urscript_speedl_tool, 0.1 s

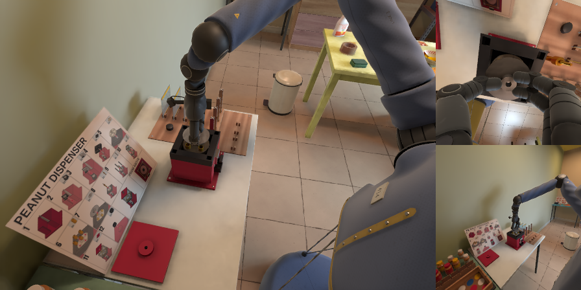R -45 604 598, 0 100 2, 2 -2 100, 18, tips 0 -23 158, 15 17 160, -15 18 160. Base. Camera 788, 4 74 67, 100 -5 0

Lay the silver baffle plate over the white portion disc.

speedl(in_tool([0.000, -0.006, 0.025, -0.03, 0.01, -0.04]), a=5)
rq_move(249)
set_thumb([0.000, 0.000, 0.000])
set_index([0.000, 0.000, 0.000])
set_middle([0.000, 0.000, 0.000])
set_base([0.000, 0.000, 0.00])
